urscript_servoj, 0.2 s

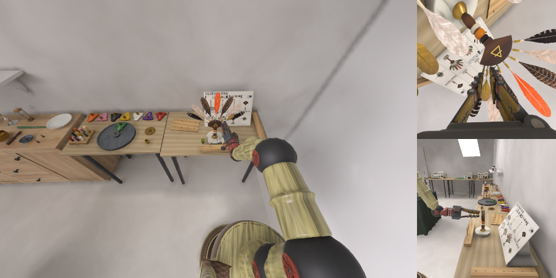R joints -14 6 75 72 -8 -55 44, 756 208 212, 93 34 -15, -17 75 64, 16. Torso joints 255. Base. Camera 53 207 940, 61 11 -79, 17 -98 0
servoj([-0.2389, 0.1033, 1.3034, 1.2589, -0.1320, -0.9547, 0.7693])
rq_move(224)
set_torso([0.255])
set_base([0.000, 0.000, 0.0000])

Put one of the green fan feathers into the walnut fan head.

servoj([-0.2204, 0.0324, 1.3531, 1.3428, -0.1252, -1.0027, 0.6265])
set_base([0.000, 0.000, -0.0001])
